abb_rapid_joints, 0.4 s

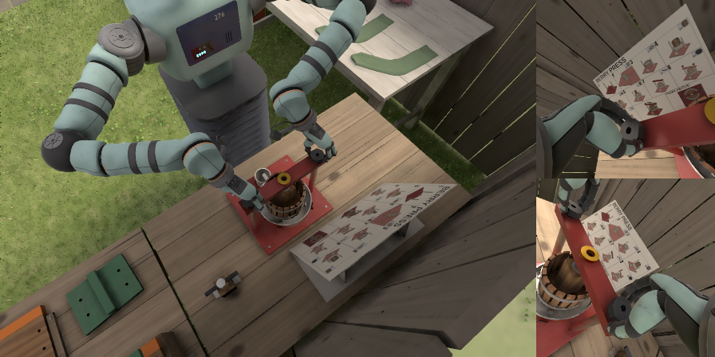R joints 71 66 -65 111 83 -69 62, 511 -175 264, -1 0 -100, 92 40 -1, 43, tips 12 12 104, 18 68 105, 3 68 105. L joints 102 36 -95 98 98 -102 148, 512 55 264, 0 0 -100, -87 -49 0, 31, tips 13 -17 104, 18 -61 105, 3 -61 105. Torso joints 330. Base. Camera 789 -262 966, -38 21 -90, 57 82 -5
T_ROB_R: MoveAbsJ [70.8,66.0,-65.0,110.7,83.4,-69.2,61.7], vmax, fine, tool0;
T_ROB_R: g_MoveTo 43.5;
T_ROB_R: Set_thumb [12.3,11.8,104.4];
T_ROB_R: Set_index [17.8,68.1,105.5];
T_ROB_R: Set_middle [2.9,67.7,105.4];
T_ROB_L: MoveAbsJ [102.2,35.6,-95.1,97.7,98.2,-101.6,147.9], vmax, fine, tool0;
T_ROB_L: g_MoveTo 30.9;
T_ROB_L: Set_thumb [13.2,-17.1,104.3];
T_ROB_L: Set_index [18.2,-60.7,105.3];
T_ROB_L: Set_middle [3.3,-60.6,105.3];
Set_torso [329.6];
Set_base [0.0,0.0,0.0];

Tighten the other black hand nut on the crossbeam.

T_ROB_R: MoveAbsJ [66.9,62.6,-58.0,94.6,119.7,-68.2,-8.3], vmax, fine, tool0;
T_ROB_R: g_MoveTo 44.6;
T_ROB_R: Set_thumb [12.5,10.9,104.4];
T_ROB_R: Set_index [17.9,67.6,105.5];
T_ROB_R: Set_middle [2.9,68.4,105.4];
T_ROB_L: MoveAbsJ [92.2,46.9,-85.8,106.1,79.6,-79.8,104.0], vmax, fine, tool0;
T_ROB_L: g_MoveTo 13.5;
T_ROB_L: Set_thumb [17.4,-58.0,85.7];
T_ROB_L: Set_index [17.0,-32.5,94.3];
T_ROB_L: Set_middle [3.5,-45.0,99.7];
Set_base [0.0,-0.1,0.0];
